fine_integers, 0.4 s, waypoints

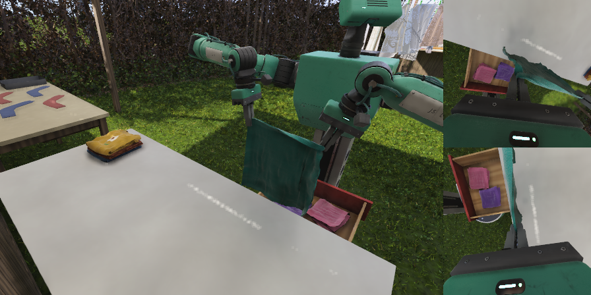R 471 -167 1145, -1 22 -98, 100 0 -1, 3. L 473 90 1148, 1 -30 -95, 23 -93 29, 3. Base. Camera 1111 225 1461, -68 -55 -49, -64 77 3
47106,-16734,114484,-20988,-20987,-2255,310,47254,9025,114820,28196,3287,-391,317,0,0,0

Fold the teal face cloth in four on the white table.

47114,-16775,114519,-20999,-20984,-2254,26,47277,9124,114810,28218,3254,-374,67,9,0,1
